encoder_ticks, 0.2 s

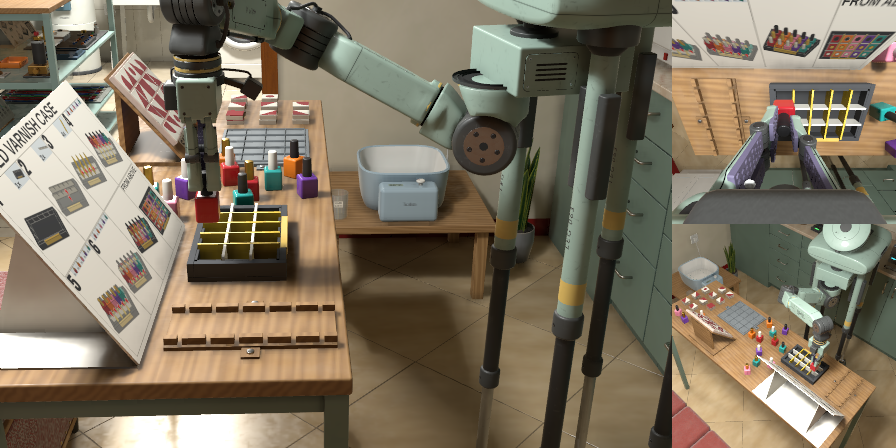R joints 27 116 -77 81 -65 105 -109, 724 166 157, 0 0 -100, -18 -98 0, 15. Torso joints 573. Base. Camera 790 1277 562, -21 -89 -40, -97 22 1
2360,3366,1168,2974,1308,3243,806,15,573,0,0,2048

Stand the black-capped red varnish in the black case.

2365,3356,1161,2991,1301,3230,812,7,573,0,0,2048
